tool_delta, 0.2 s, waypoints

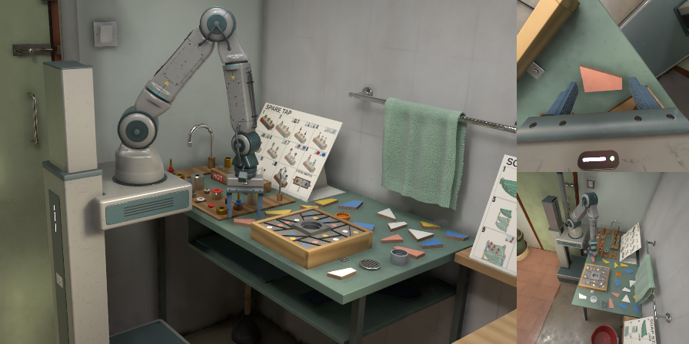R -21 680 1770, 0 100 -1, -100 0 -1, 79. Base. Camera 717, 1 29 96, 100 -3 0

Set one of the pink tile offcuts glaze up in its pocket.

R500500520500500501500 B500500501
